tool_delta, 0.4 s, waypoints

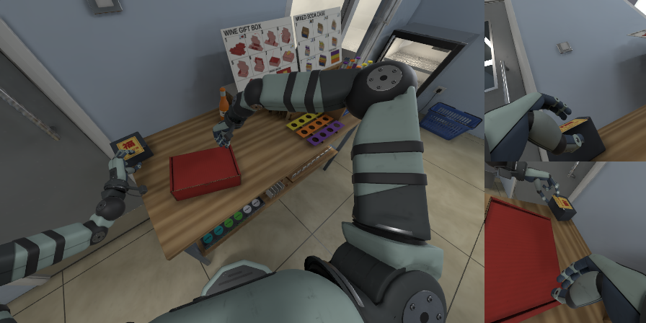R -68 441 425, 7 99 -10, -83 11 55, 10, tips 13 28 105, 17 51 106, 3 50 105, -10 51 102. L -410 481 390, 8 50 86, 42 77 -48, 36, tips 13 -15 104, 19 -63 105, 5 -64 105, -8 -34 56. Base. Camera 1367, 0 79 62, 100 0 0

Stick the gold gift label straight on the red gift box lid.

R498500501500500500500t500501500i500499500m500500500r500500500 L480474527500500500501t500500500i500500500r500500501 B500500500
